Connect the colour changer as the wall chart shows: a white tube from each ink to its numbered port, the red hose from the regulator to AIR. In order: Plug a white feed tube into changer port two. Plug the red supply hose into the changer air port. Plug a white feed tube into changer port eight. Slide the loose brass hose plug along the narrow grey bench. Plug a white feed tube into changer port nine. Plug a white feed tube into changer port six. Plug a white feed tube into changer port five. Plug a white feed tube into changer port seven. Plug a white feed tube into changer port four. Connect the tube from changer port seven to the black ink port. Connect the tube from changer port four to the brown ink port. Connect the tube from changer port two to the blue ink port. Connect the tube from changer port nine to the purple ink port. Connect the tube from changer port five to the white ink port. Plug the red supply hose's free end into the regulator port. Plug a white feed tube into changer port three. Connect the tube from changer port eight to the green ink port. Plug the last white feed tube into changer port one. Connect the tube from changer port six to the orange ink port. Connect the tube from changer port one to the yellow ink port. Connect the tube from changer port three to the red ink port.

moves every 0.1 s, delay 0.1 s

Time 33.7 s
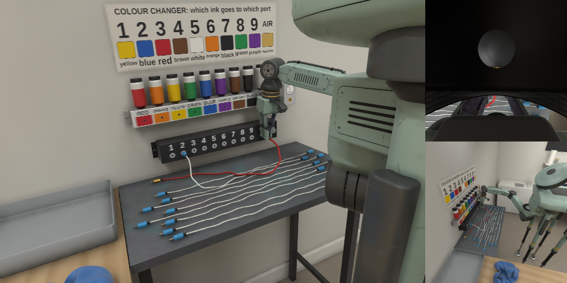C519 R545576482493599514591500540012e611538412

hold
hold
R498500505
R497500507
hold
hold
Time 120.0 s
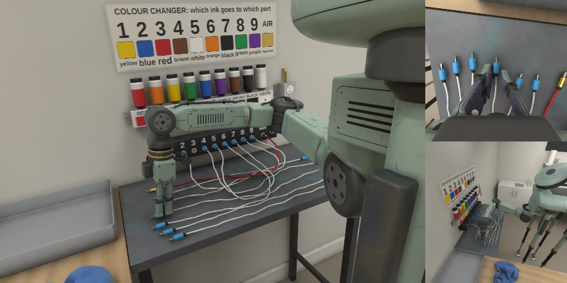C519 R456597398489599493451500587018e548547430

hold
R500501500500500500482
hold
hold
hold
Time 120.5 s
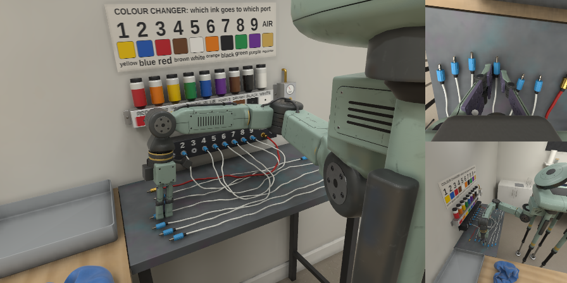C519 R456598398489599493451500587013e548547430

hold
hold
hold
hold
R500495500
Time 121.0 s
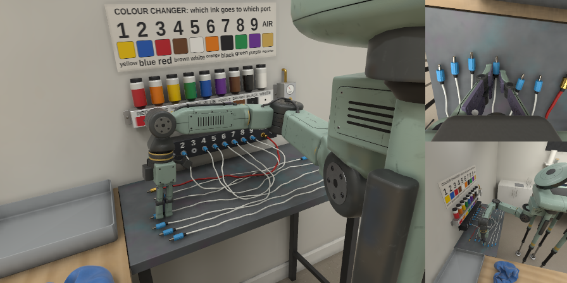C519 R456598398489599493451500587012e548547430

R500487501500501500500
R502474502500504500500e503483499
R507463505500509500500
R515458511500514500500
R522460518500517500500
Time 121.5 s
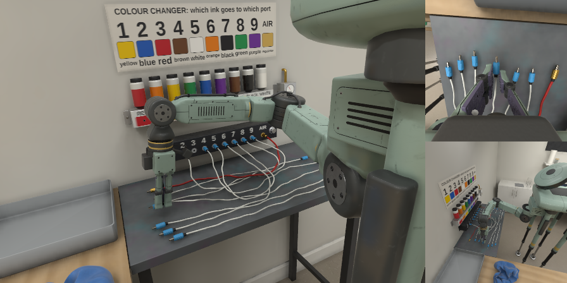C519 R458586400488599495459500591012e551540430

R530466525500519500500
R536473529499520500500e541486497
R538478531499520500500e544487495
R538479531500519500500
R539479531500519499500
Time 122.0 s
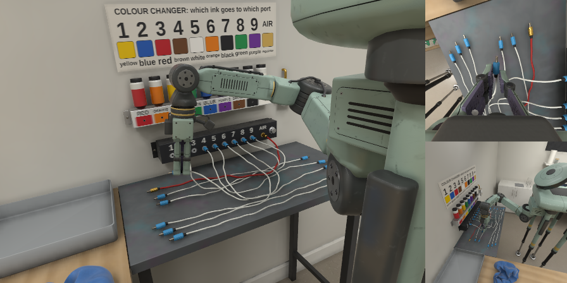C519 R475570413486599499493500600012e572533428

R538480531500519499500
R538480531500519500500e536489488
R539479531500520500500
R539479531500520500500
R538480531500519500500
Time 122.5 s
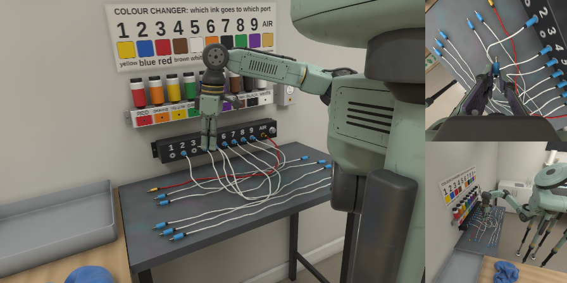C519 R493560428486599503524501597012e588529423

R539480531501519499500e526489485
R539479531501519499500e524487484
R538479531501519500500e521489485
R538480531500519500500e518490486
R539479531500520500500e516489486
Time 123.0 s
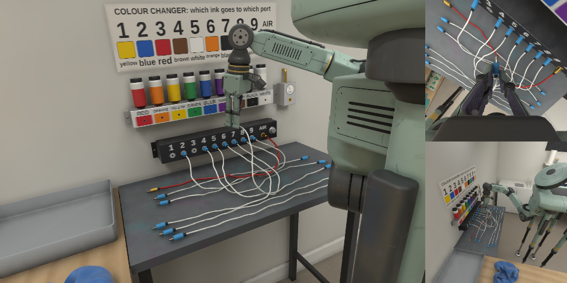C519 R514550444487599508556500583012e601525415

R539479531501520500500e513489487
R538479531501519500500e510490489
R537481531501519499500e506489491
R530490533500518499500e501491495
R523499536501518499500e497495500
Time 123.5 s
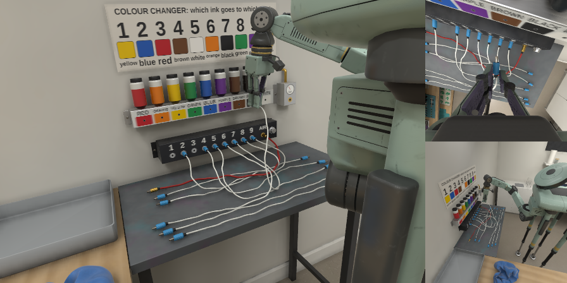C519 R534539460490599512581501559012e607520409

R509509531501514500500e493500505
R497514524501509500500e491503507
R492511516
R493505511
hold
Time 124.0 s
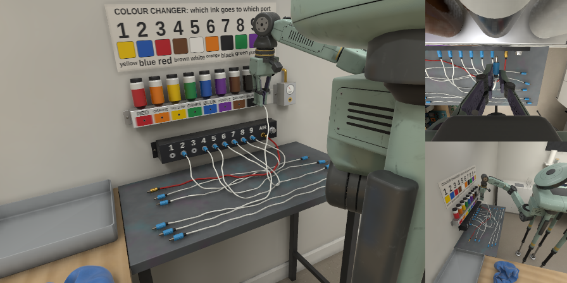C519 R538542475494599514592500540012e603519412

R499500502500500500500
hold
hold
hold
hold
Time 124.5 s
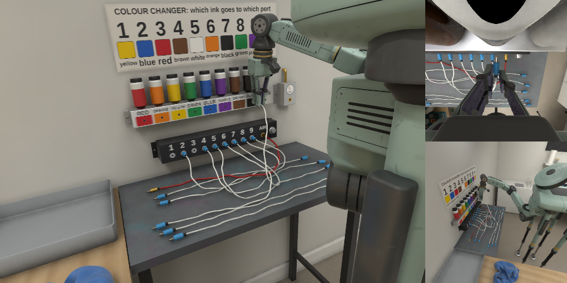C519 R538542476494599514592500540012e603519412

hold
R499501502
R497501504
R496501505
R497500506
R498500506
R498500506
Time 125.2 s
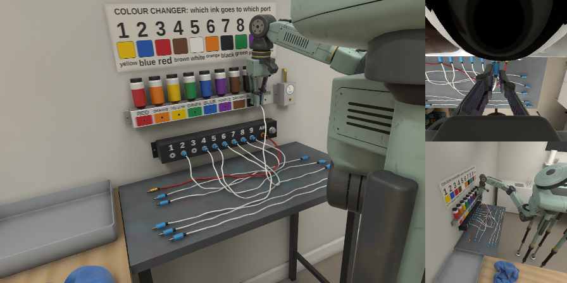C519 R536542477494599514592500540012e601520413

hold
hold
hold
R498500504502500501500
R497500507503500501500
R496500508503500501500
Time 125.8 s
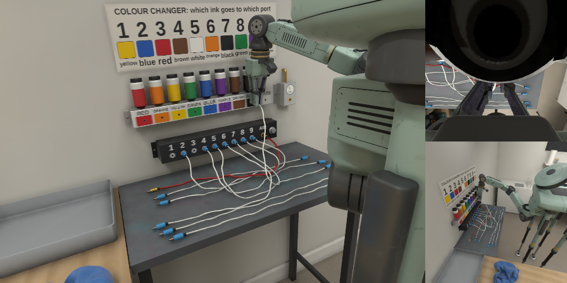C519 R536542479494599514592500540012e599520414

R496500509
R496500508
hold
hold
R499500502
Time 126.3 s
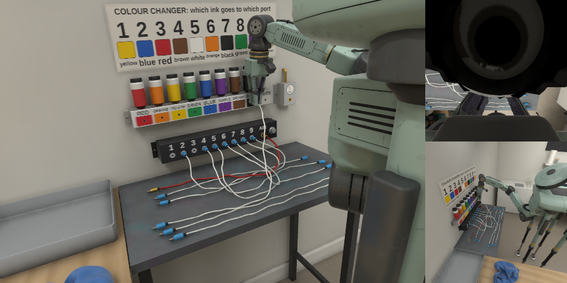C519 R535542480494599515592500540012e598520415

R500500498
hold
R500500498
hold
hold
R500499498500500500513
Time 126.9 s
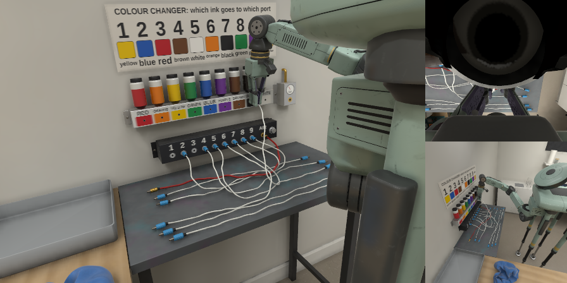C519 R535542480493598517592500540012e600520414

hold
hold
hold
hold
hold
hold
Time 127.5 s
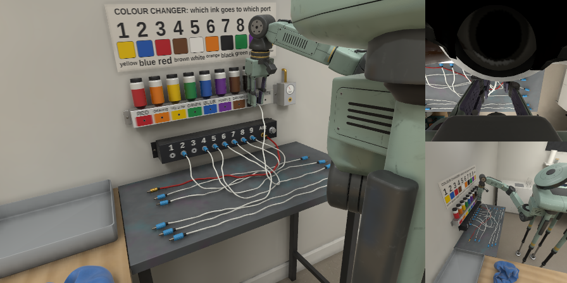C519 R535542479493598517592500540025e600520414

hold
R501495498500500500505
R503489493500501500500e503492495
R507481485500506500500e507487490
R512477479499511500500e510485486
R522481478499515500500e516487483
R531487481499518500500e521491480
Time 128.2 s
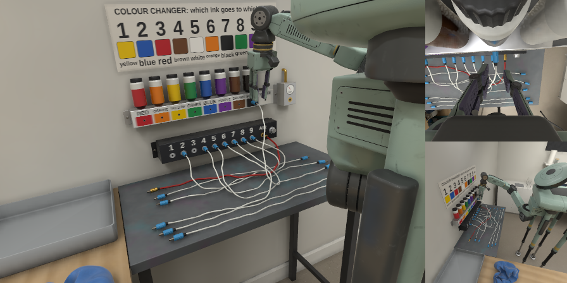C519 R539534473495598517595500530030e604514408

R539493485499520500500e524494479
R541498488499520500500e523497479
R542502491499520500500e523499480
R541505492498520500500e522501480
R540509492498520500500e521503480
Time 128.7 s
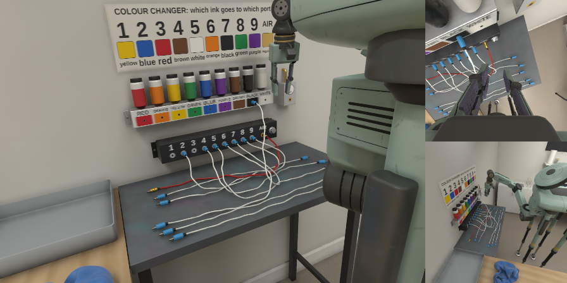C519 R559532466501598517600500495030e617513397

R540512492499520500500e521505480
R539515493499520500500e520506480
R536518493499519500500e519506480
R532525493499520500500
R527530494499520500500
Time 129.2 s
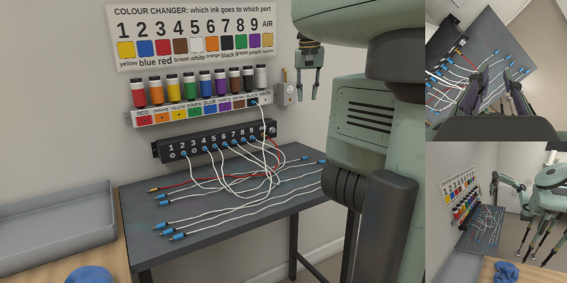C519 R577539462505599515593501464030e625515389

R520536496499520500500
R513539498499520500500
R507541499499520500500e508513496
R503541499500519500500e506511497
R501541499500519500500e505512499
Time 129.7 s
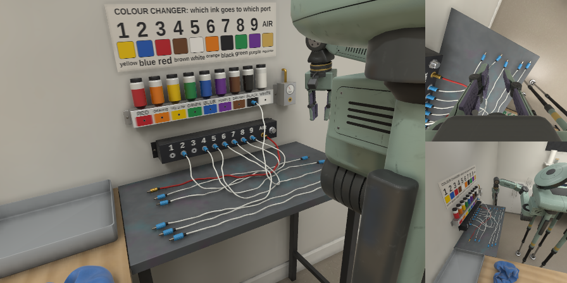C519 R587557460510599511574500433030e632523384

R500542499500520501500e504514502
R500540500500519501500e503514503
R500539500499518501500e503514503
R500534500500515501500e502513503
R500529500500512501500e502511502
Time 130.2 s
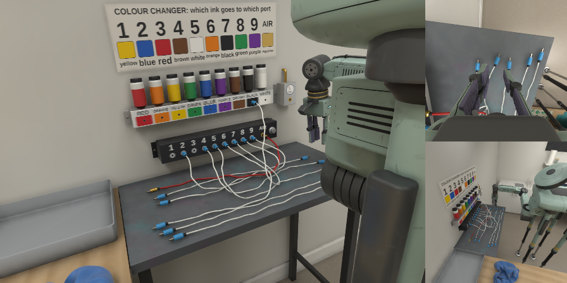C519 R587581460512599506544500410030e634531385

R500521500500507500500
R500513500
R500507500
hold
hold
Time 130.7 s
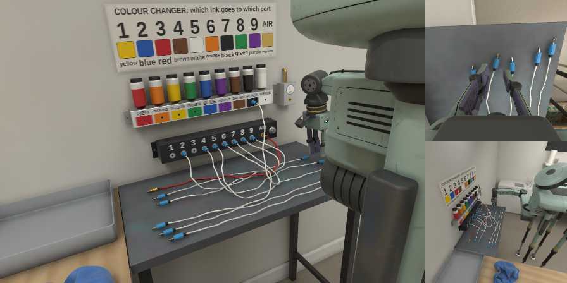C519 R587589460512599505537500407030e634534385

hold
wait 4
R500501500500502500488
R500503501500504500500
R500506502500507500500
R500509502500509500500
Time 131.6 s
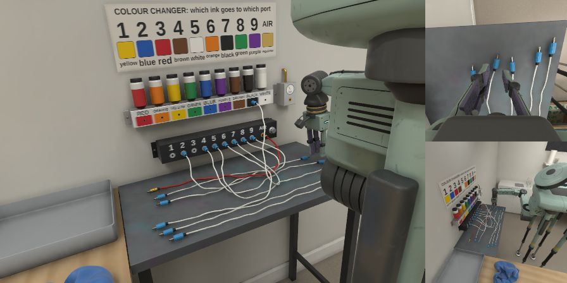C519 R587590460512599504533500406018e634534386

R500510502500511500500
R501511501500511500500
R501512501500509500500
R500513501500507500500
R500511500
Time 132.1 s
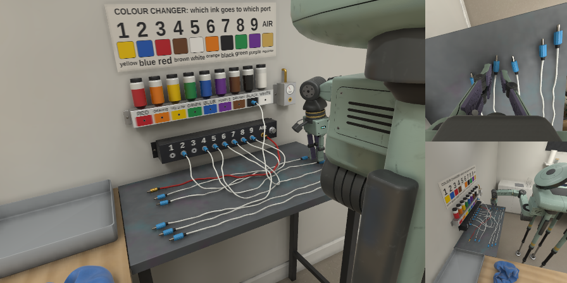C519 R587595461513599502516500401018e634537388

R500508500
R500504500
hold
R500502500500500500482
hold
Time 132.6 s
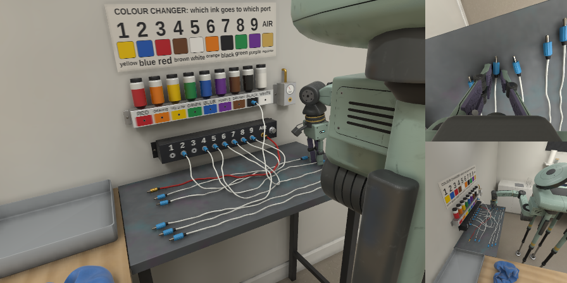C519 R587598461513599502514500401018e634538388

hold
hold
hold
hold
hold
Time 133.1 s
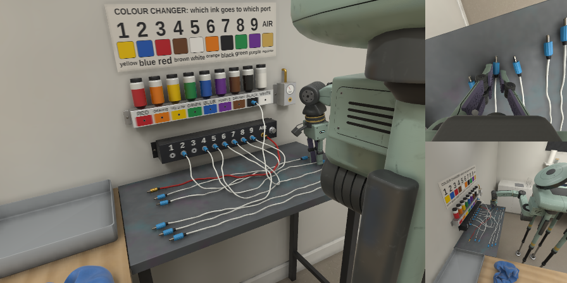C519 R587598461513599502514500401012e634538388

hold
R500495500e499495500
R500487500500499500500e499489498
R500474500500495500500
R500465500500490500500
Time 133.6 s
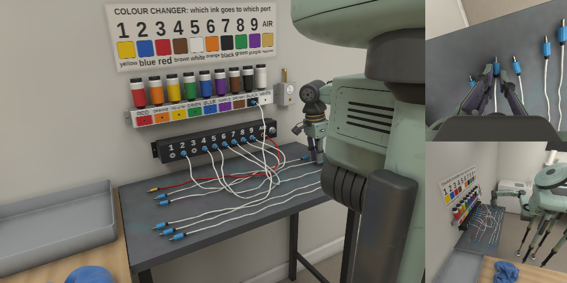C519 R587594461513599502515500401011e634534387

R500459500500486500500
R500457500500482500500
R500457500500481500500e497482496
R500458500500481499500e496482497
R500457500500480499500e495482498
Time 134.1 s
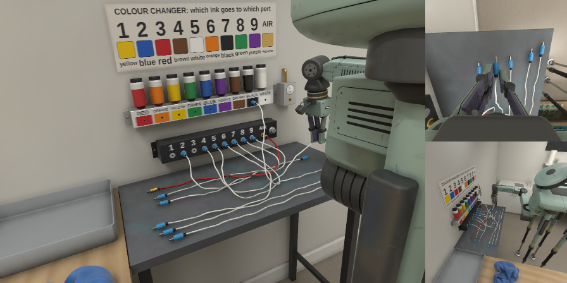C519 R587575461512599506540501408011e633528385

R500457500500480499500e495484498
R500457501500481500500e494485499
R499458500500481500500e493486501
R495458500500480499500e492485502
R490460500500480499500e489485506
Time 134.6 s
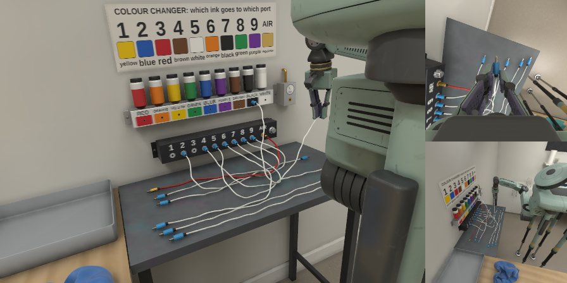C519 R587552461510599510569501428011e630520384

R481465500500481500500e487487509
R471473500500481500500e485489512
R463483499500481500500e485492515
R459491499500480499500e485496517
R457496499500480500500e485499518
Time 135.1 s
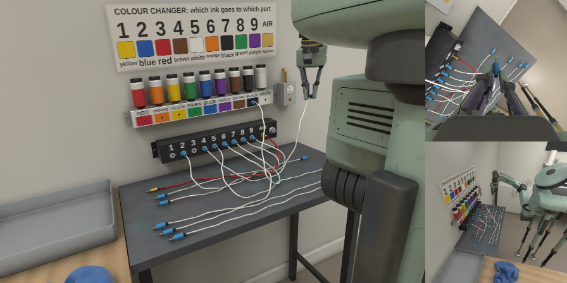C519 R573536461506599513591500459012e622513391

R456498499500480500500e484500518
R456498498500481501500e483500518
R457499498501481501500e482500518
R456499499501480500500e480501519
R457500499500480500500e479501519
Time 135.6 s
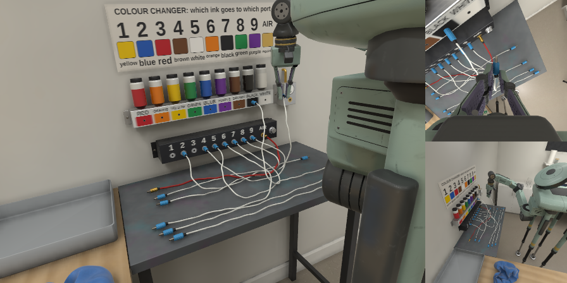C519 R553535460501599515600500490012e615513399

R457501499500481501500e478501519
R458503501500481501500e477503519
R462508507501481500500e477506519
R469514513501483500500e481510517
R479516516500486501500e486511514
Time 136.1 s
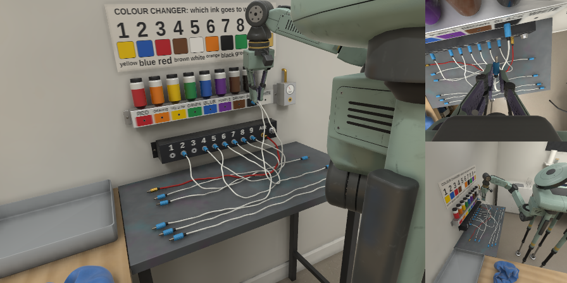C519 R530537462496599515596499529012e601515411

R488515517500490501500
R494510515
R496505511
R497501506501500500500
R499500502
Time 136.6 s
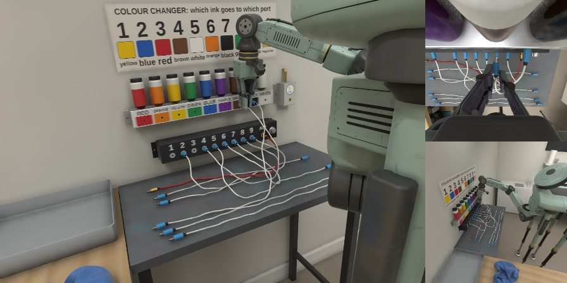C519 R525542469494599514592500540012e597518415

hold
hold
hold
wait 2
R499499502
R498499505
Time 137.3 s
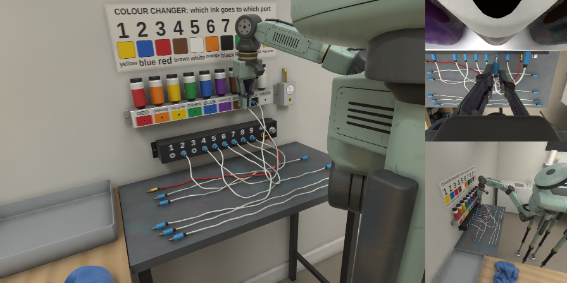C519 R524542470494599514592500540012e597518415

R497500506
R497500506
R497500506
R498500506
hold
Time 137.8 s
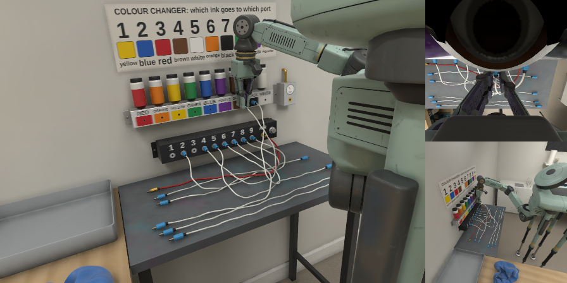C519 R523542472494599514592500540012e594518416

hold
hold
R498500504502500501500
R497500507503500501500
R496500508
R496500509
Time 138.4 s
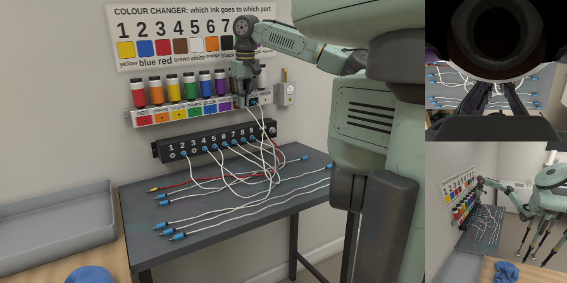C519 R523542474494599515592500540012e593519417

hold
hold
R499500502
R501500499
R501500498
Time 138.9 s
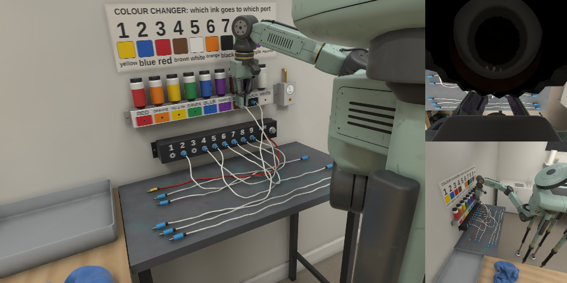C519 R522542474494599515592500540012e593519417

hold
hold
R500499498500500500513
hold
hold
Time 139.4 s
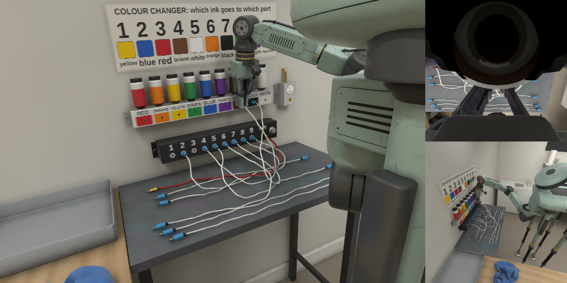C519 R522542474493598517592500540014e594519416

hold
hold
hold
R502495497500500500505
R504489493500501500500e503491495
R507481486500506500500e506486491
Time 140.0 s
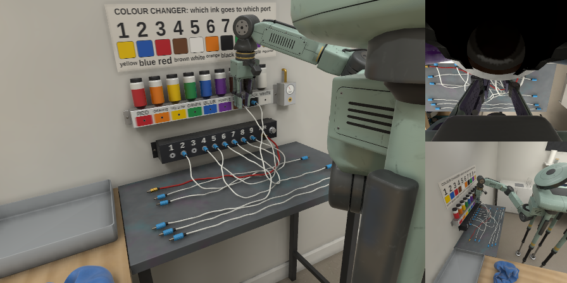C519 R522541473493598517592500540026e594519416

R512477481500511500500e509484487
R523480483499515500500e515487485
R535487491499518500500e519491484
R541494500499520500500e520495485
R542498505499520500500e518497486
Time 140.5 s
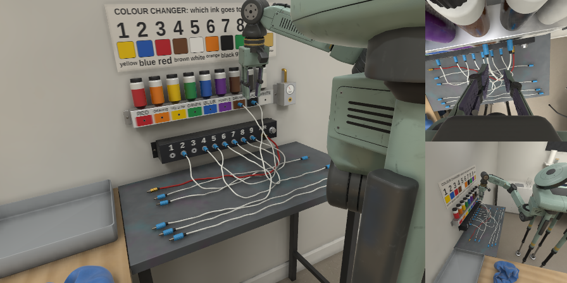C519 R534532466497598518599500517030e603512408

R542500508499520500500e517498487
R541502508499519500500e516499488
R542505509499519499500e515501489
R541507509499519499500e514502490
R541509509499520500500e514503490
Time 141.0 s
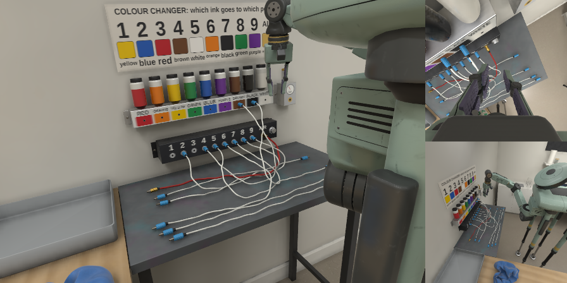C519 R554532470502599516599500485030e610512402

R540511508499520500500e514503489
R539514508500520500500
R537517508500520500500
R534522507499520500500
R530528506499520500500
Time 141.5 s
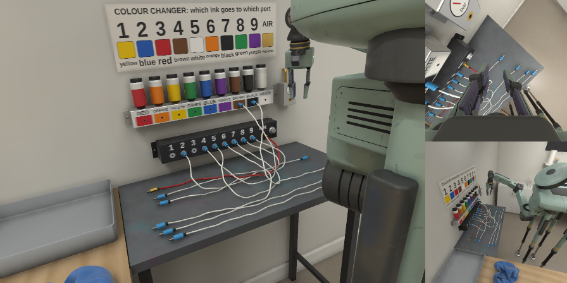C519 R574539474507599514587500451030e617514398

R522534504500519500500e512511494
R515539502500519500500e511513495
R508540501500519500500e508514499
R502542500500520501500e507516501
R499542499500520501500e506516502
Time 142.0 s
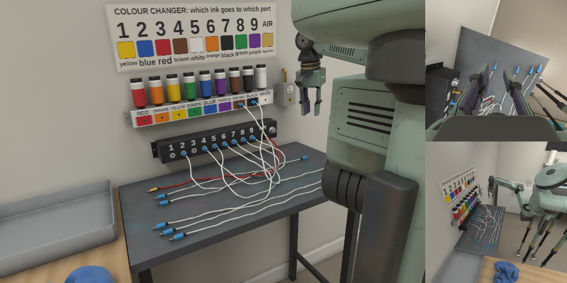C519 R585559476511599509562500421030e624523396

R497542498500519500500e504515503
R493544497499516500500e504518503
R489546495500513501500e503520505
R485540493500508501500e503517503
R483529492
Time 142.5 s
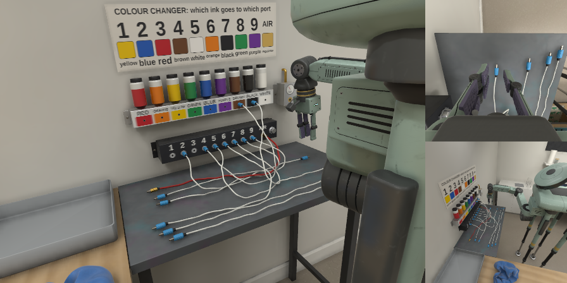C519 R582580475512599505538500407030e625530397

R484516493
R489508495
R494503497
hold
hold
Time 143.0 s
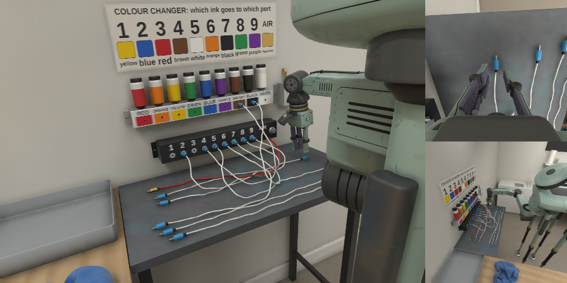C519 R576589471512599505535500406030e625534399

hold
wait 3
R500505500500501500488
R500511500500502500500
R500518500500502500500
R500520500500502500500
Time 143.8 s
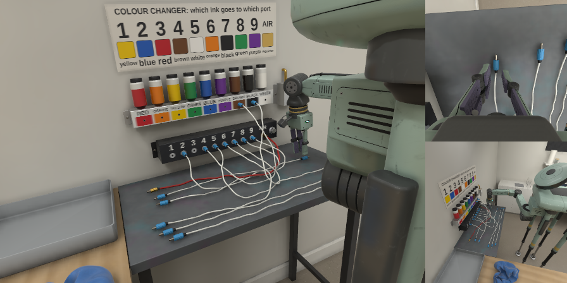C519 R576593471512599504533500406018e626537399

R501516500
R500511500
R500505500
hold
R500502500500500500482
